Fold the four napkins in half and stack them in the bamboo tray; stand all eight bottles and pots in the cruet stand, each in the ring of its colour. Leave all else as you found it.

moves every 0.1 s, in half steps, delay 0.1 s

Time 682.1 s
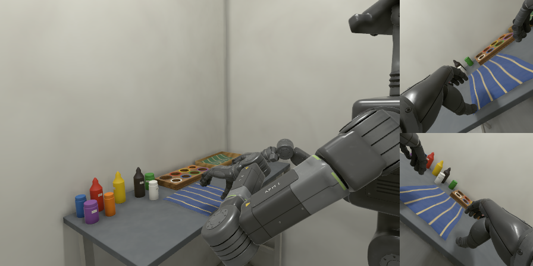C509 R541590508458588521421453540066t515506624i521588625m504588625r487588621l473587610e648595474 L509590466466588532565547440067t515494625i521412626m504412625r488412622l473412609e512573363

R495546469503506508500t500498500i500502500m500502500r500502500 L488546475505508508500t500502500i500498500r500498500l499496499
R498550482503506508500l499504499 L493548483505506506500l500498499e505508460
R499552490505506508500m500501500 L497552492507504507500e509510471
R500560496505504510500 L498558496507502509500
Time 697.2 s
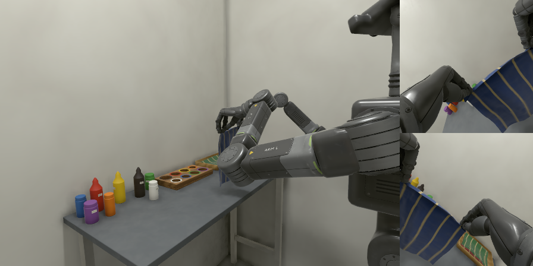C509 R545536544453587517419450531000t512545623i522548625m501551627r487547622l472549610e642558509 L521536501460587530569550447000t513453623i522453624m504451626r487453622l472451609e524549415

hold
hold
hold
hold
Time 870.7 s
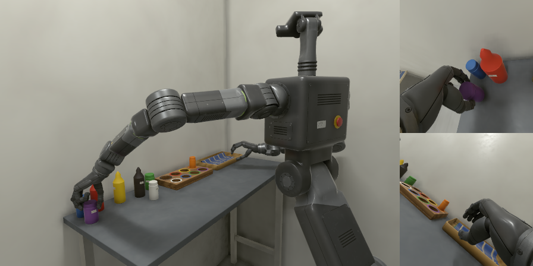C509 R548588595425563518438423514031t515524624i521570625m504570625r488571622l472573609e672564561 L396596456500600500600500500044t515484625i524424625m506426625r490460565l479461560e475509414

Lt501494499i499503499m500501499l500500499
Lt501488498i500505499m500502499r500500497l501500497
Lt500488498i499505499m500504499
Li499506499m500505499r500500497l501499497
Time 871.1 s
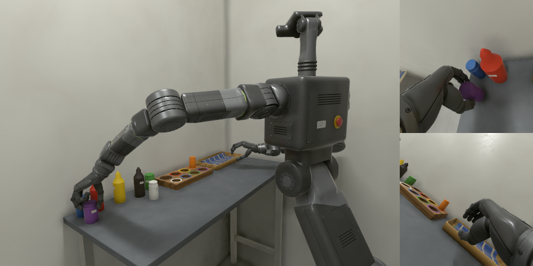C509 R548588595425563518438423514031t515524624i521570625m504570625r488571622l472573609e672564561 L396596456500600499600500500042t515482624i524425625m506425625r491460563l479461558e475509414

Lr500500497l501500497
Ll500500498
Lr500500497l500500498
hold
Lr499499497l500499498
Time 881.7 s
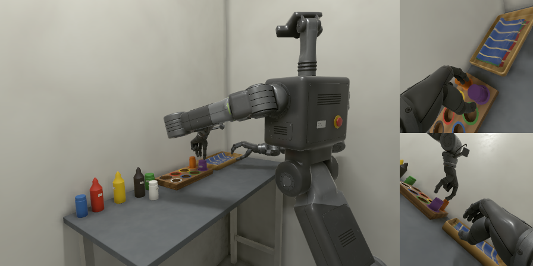C509 R548588596425563518438423514031t515524624i521570625m504570625r488571622l472573609e672564561 L496580577500600500546500411057t515489624i524417625m506417625r490459566l479461559e474526483

L441464441500466500500
L441474441500466500500
L445480443500466500500
L448486447500468500500e486486459
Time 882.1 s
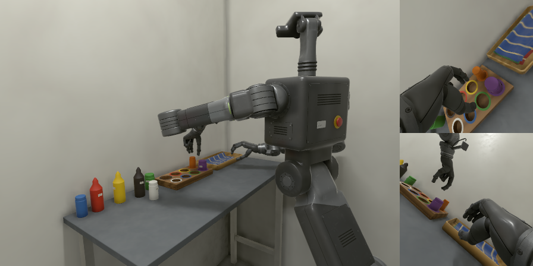C509 R548588596425563518438423514031t515524624i521570625m504570625r488571622l472573609e672564561 L484574566500600500565500424057t515489624i524417625m506417625r490459566l479461559e470524474

L450488452502468500500
L450490454502468500500
L450492454500466500500
L448492455500466500500
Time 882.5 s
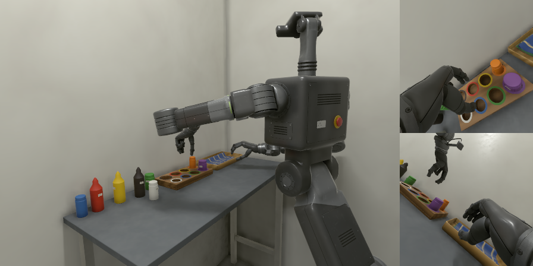C509 R548588596425563518438423514031t515524624i521570625m504570625r488571622l472573609e672564561 L476573558500600501578501438057t515489624i524417625m506417625r490459566l479461559e468522466

L447492457500466500500
L447494457500466500500
L445494457500466500500
L445496459500466500500e496492478
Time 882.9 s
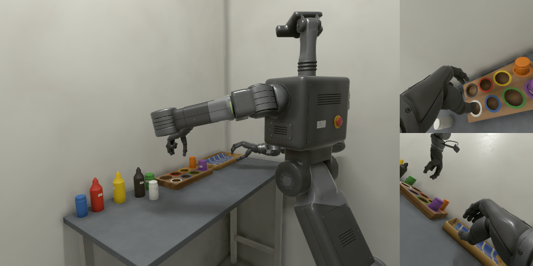C509 R548588596425563518438423514031t515524624i521570625m504570625r488571622l472573609e672564561 L464572549500600502591500459057t515489624i524417625m506417625r490459566l479461559e467522461

L445498459500466500500e496490478
L447500461500468500500e498494482
L443502461502468500500e498496480
L443506463502468500500
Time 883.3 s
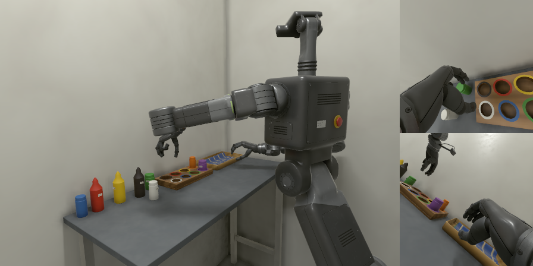C509 R548588596425564518438423514031t515524624i521570625m504570625r488571622l472573609e671564561 L453572542500600502598500481057t515489624i524417625m506417625r490459566l479461559e466521457

L441508463500466500500
L443510467500466500500
L442514469500466502500
L448522475500472502500
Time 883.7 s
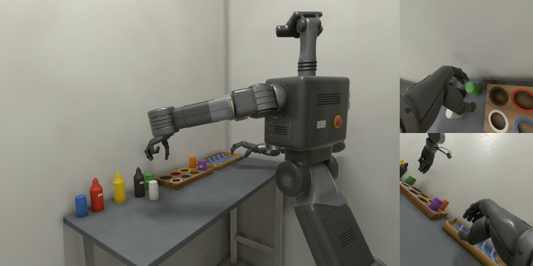C509 R548588596425564518438423514031t515524624i521570625m504570625r488571622l472573609e672564561 L443574536500600503600500500057t515489624i524417625m506417625r490459566l479461559e466521455

L457528482500476500500
L469530487502482500500
L479526492502488500500
L488514495500494502500
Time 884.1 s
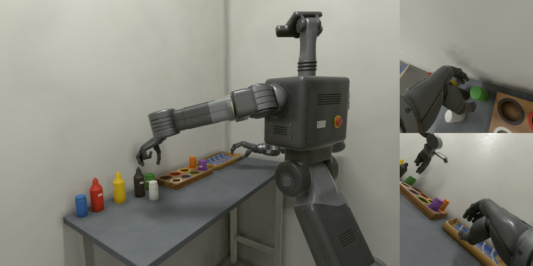C509 R548588596425564518438423514031t515524624i521570625m504570625r488571622l472573609e672564561 L434580532500600503599500516057t515489624i524417625m506417625r490459566l479461559e467523456

L496504498
hold
hold
hold
hold
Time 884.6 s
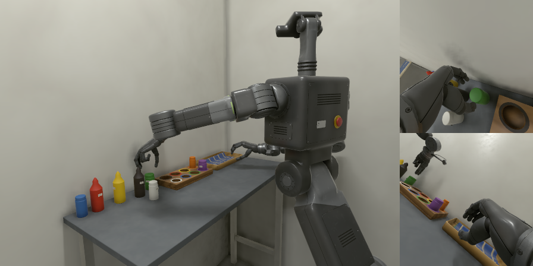C509 R548588596425564518438423514031t515524624i521570625m504570625r488571622l472573609e672564561 L433581532499600503599500517057t515489624i524417625m506417625r490459566l479461559e467524457

L504498500
hold
L504496500
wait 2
L502504498
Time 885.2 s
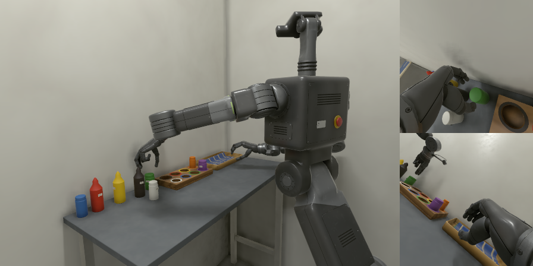C509 R548588596425564518438423514031t515524624i521570625m504570625r488571622l472573609e672564561 L434581532499600503599500517057t515489624i524417625m506417625r490459566l479461559e467524457

L502512496
L502522496
L502526496
L502530498e502504504
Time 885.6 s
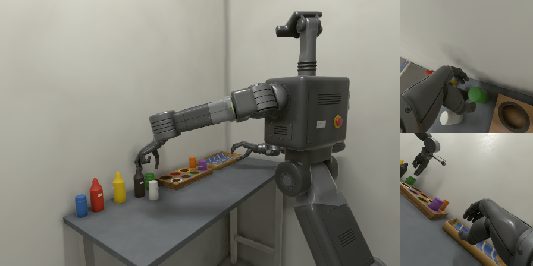C509 R548588596425564518438423514031t515524624i521570625m504570625r488571622l472573609e672564561 L434585532499600503599500517057t515489624i524417625m506417625r490459566l479461559e467525457

L502530498
L502530498
L502530498
L502528498
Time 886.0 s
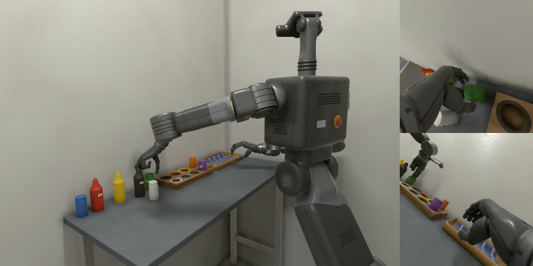C509 R548588596425564518438423514031t515524624i521570625m504570625r488571622l472573609e671564561 L434592532499600503599500517057t515489624i524417625m506417625r490459566l479461559e468527458

L502524500
L502518498
L502512498
hold
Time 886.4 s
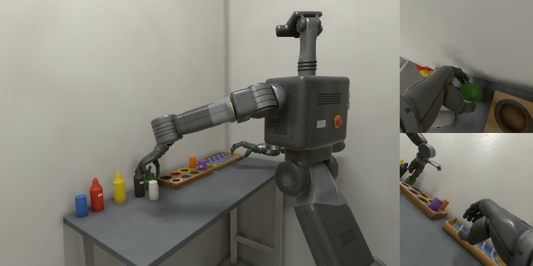C509 R548588596425564518438423514031t515524624i521570625m504570625r488571622l472573609e671564561 L434596532499600503599500517057t515489624i524417625m506417625r490459566l479461559e469529458

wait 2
Lt500497500i500503500m500502500
Lt500495500i500505500m500505500
Li500505500
Lt500496500i500505500m500505500
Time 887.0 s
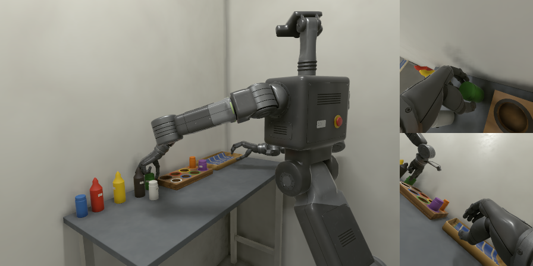C509 R548588596425564518438423514031t515524624i521570625m504570625r488571622l472573609e671564561 L434596532499600503599500517049t515486625i524421625m506421625r490459566l479461559e469529458

Lt500496500i500505500m500504500
Lt500501500i500505500m500505500
L502498498i500505500m500504500
Li500499500m500504500
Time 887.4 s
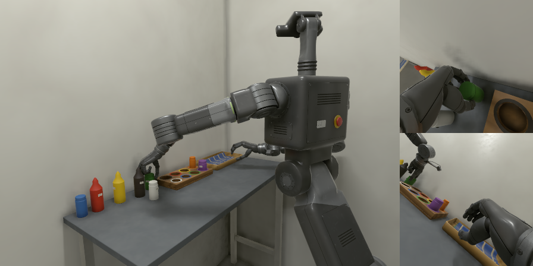C509 R548588596425564518438423514031t515524624i521570625m504570625r488571622l472573609e671564561 L434596532499600503599500517045t515486625i524426625m506426625r490459566l479461559e469529458

Lm500504500
Lm500504500
Lt501495500i500504500m500501500
Lt501490499i499506499m500502499r500500497l500500498
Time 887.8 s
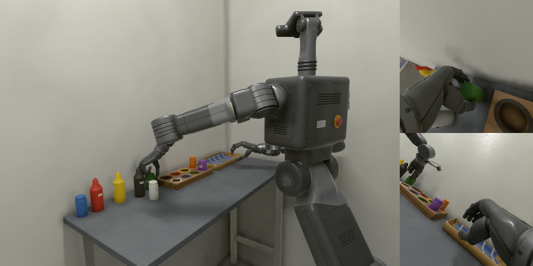C509 R548588596425564518438423514031t515524624i521570625m504570625r488571622l472573609e671564561 L434596532499600503599500517045t515487625i524425625m506429625r490459566l479461559e469529458

Lt501487498i499507499m500503498l501500497
hold
Lt500488498i500506499m500506498r500500497l501499497
Lt500489499m500506499
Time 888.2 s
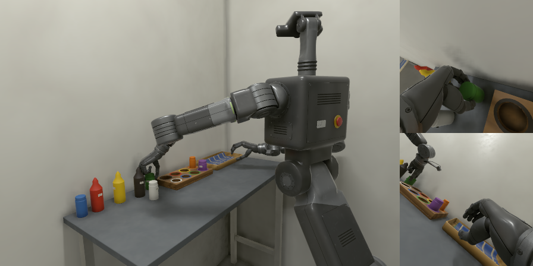C509 R548588596425564518438423514031t515524624i521570625m504570625r488571622l472573609e671564561 L434596532499600503599500517041t515484624i524427625m506428625r491459563l479460556e469529458

Lr500500497l500500498
Lr499500497l500500498
hold
Lm500505499r500499497l500499498
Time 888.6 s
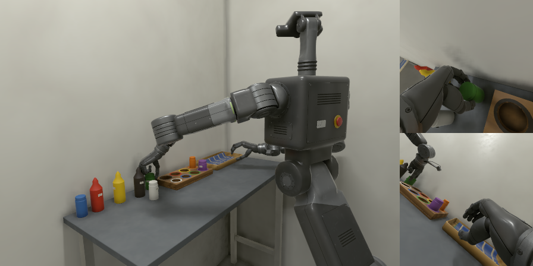C509 R548588596425564518438423514031t515524624i521570625m504570625r488571622l472573609e671564561 L434596532499600503599500517041t515484624i524427625m506429625r490460559l479460553e469529458

L502490500
L502476500t500492499i499504500m500503499r500499498l500499498
L504456500r499499499
L508436499500502498500
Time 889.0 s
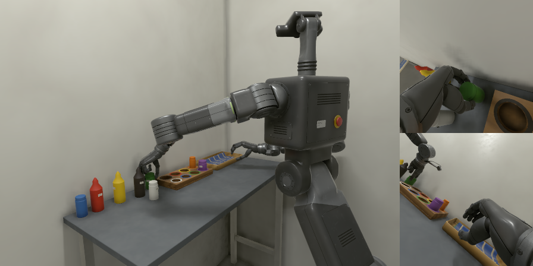C509 R548588596425564518438423514031t515524624i521570625m504570625r488571622l472573609e671564561 L434594532499600503599500517042t515484624i524427626m506428625r490459557l479459552e468528458

L516430503498506498500t501491499i499505499m500504499r500499500
L523440508498514500500t501490499i499506499m500505499
L539454517498520500500t501489499r500499499
L552464529500524500500e497488508
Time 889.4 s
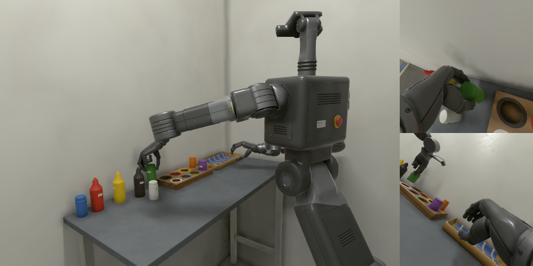C509 R548588596425564518438423514031t515524624i521570625m504570625r488571622l472573609e671564561 L438582534500600502600500509042t515484624i524427626m506429625r490458557l478459551e467524456

L563470538500524500500e499490516
L571480542500526500500m500506498e500496522
L569484542500526500500e502500524
L567490540500526500500e502502520
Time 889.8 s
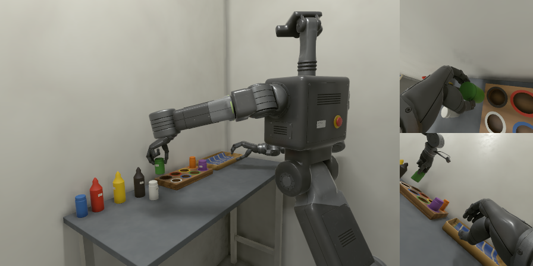C509 R548588596425564518438423514031t515524624i521570625m504570625r488571622l472573609e672564561 L450578542500600502600500492041t515484625i524427626m507429625r490457556l478459551e467523460

L563492536500526500500
L563494536500528498500
L565494536500528498500
L565496536500526498500
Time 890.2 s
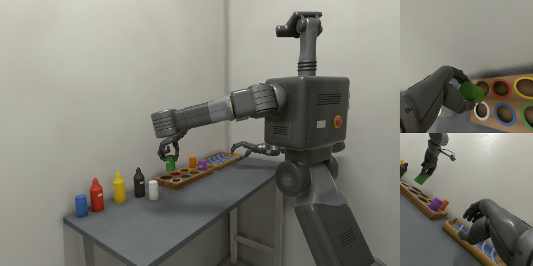C509 R548588596425564518438423514031t515524624i521570625m504570625r488571622l472573609e672564561 L462577549501600501597499474041t515484625i524427626m507429625r490457556l478459551e468524464

L565496536502526500500
L563496538502528500500
L565496540500528500500e507500533
L566498544500526500500e511500541
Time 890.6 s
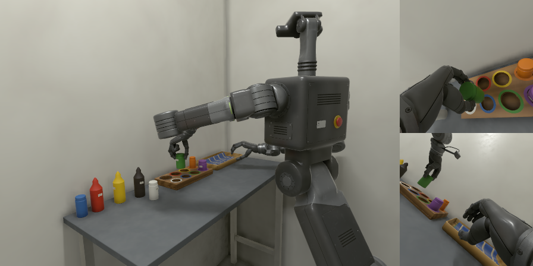C509 R548588596425564518438423514031t515524624i521570625m504570625r488571622l472573609e672564561 L474577557501600501590499457041t515484625i524427626m507429625r490457556l478459551e469525470

L566502546500526500500e514504545
L564508546500526500500e514508541
L551514537500524500500
L532518521502518500500
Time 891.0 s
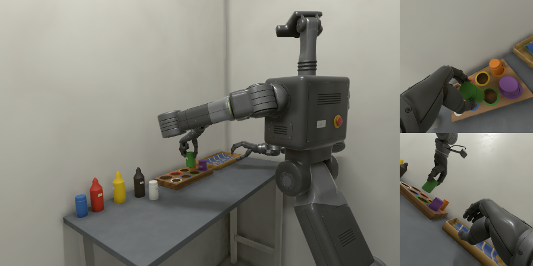C509 R548588596425563518438423514031t515524624i521570625m504570625r488571622l472573609e672564561 L485578565501600501583499444041t515484625i524427626m507429625r490457556l478459551e472526479

L513524507502510500500
L504528498500504498500
L500522498
L500510498500500500500
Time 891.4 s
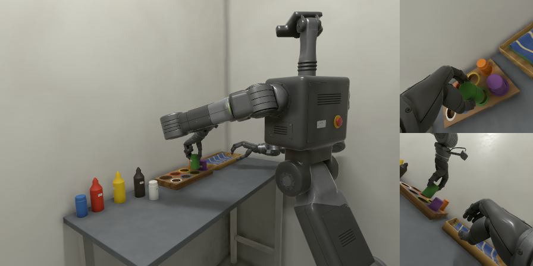C509 R548588596425563518438423514031t515524624i521570625m504570625r488571622l472573609e672564561 L488583567502600501579499439041t515484625i524427626m507429625r490457556l478459551e473529479

hold
hold
hold
hold
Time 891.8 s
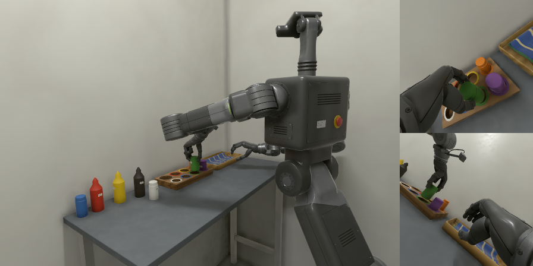C509 R548588596425563518438423514031t515524624i521570625m504570625r488571622l472573609e672564561 L488584567502600501579499439041t515484625i524427626m507429625r490457556l478459551e473529479

hold
L498498498
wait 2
L500496498
hold
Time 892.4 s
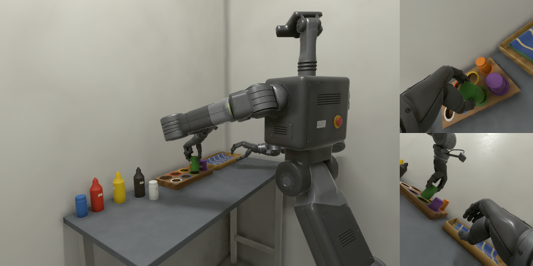C509 R548588596425563518438423514031t515524624i521570625m504570625r488571622l472573609e672564561 L488585567502600501579499439041t515484625i524427626m507429625r490457556l478459551e473529479

hold
L500498496502500498500
L498502496504500496500
L496504498
L496504500
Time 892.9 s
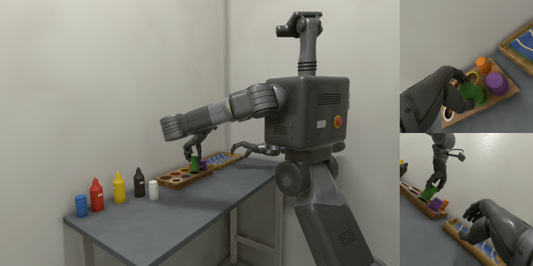C509 R548588596425563518438423514031t515524624i521570625m504570625r488571622l472573609e672564561 L487585566503600503579499439041t515484625i524427626m507429625r490457556l478459551e473530477

L498506500
L502508498
L502510498
L500510498
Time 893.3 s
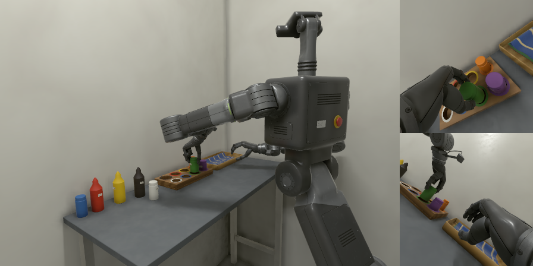C509 R548588596425563518438423514031t515524624i521570625m504570625r488571622l472573609e672564561 L487588567503600503579499439041t515484625i524427626m507429625r490457556l478459551e473530477

L500512498
L500514498
L502514498t500488498i500506499m499505499
L502514498
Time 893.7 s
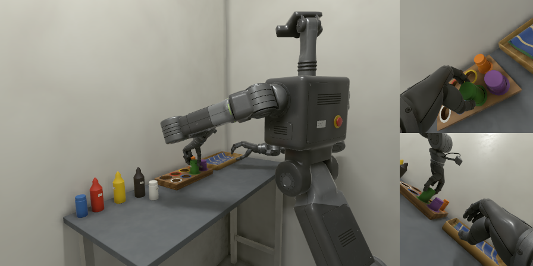C509 R548588596425563518438423514031t515524624i521570625m504570625r488571622l472573609e672564561 L487590567503600503579499439041t515484625i524427626m506429625r490457556l478459551e473532477

L502512498
L500512498
L500510498
L500508498
